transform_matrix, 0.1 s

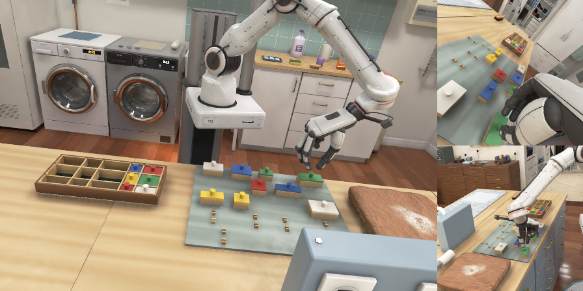R 526 223 89, 1 -2 -100, -24 -97 1, 17, tips 21 47 177, 34 85 178, 9 86 178, -14 57 94, -31 56 84. Base. Camera 1259 -342 579, -84 26 -48, 23 96 12
matrix: 0.971 -0.240 0.007 0.526 -0.240 -0.971 -0.017 0.223 0.011 0.015 -1.000 0.089; gripper: 0.017; thumb: 0.021 0.047 0.177; index: 0.034 0.085 0.178; middle: 0.009 0.086 0.178; ring: -0.014 0.057 0.094; little: -0.031 0.056 0.084
base: 0.000 0.000 0.000

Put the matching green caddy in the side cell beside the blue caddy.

matrix: 0.971 -0.239 0.008 0.527 -0.239 -0.971 -0.006 0.230 0.009 0.004 -1.000 0.079; middle: 0.009 0.085 0.178; ring: -0.014 0.058 0.094; little: -0.030 0.056 0.084
